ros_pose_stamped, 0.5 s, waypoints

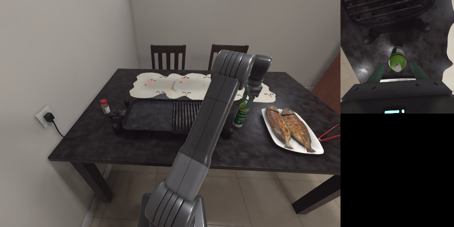R 607 -407 179, 0 0 -100, 99 -12 0, 74. Base. Head 2 40. Camera -83 1 671, 76 3 -65, 3 -100 0
pose: {position: {x: 0.6070, y: -0.4074, z: 0.1792}, orientation: {x: 0.749, y: 0.662, z: 0.000, w: 0.002}}
gripper: {position: 0.0737}
base: {forward: 0.0000, left: 0.0000, turn_left: 0.000}
head: {pan: 0.032, tilt: 0.702}

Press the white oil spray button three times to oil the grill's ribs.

pose: {position: {x: 0.6068, y: -0.4073, z: 0.2074}, orientation: {x: 0.749, y: 0.662, z: 0.000, w: 0.001}}
base: {forward: 0.0001, left: 0.0000, turn_left: 0.000}
head: {pan: 0.029, tilt: 0.701}
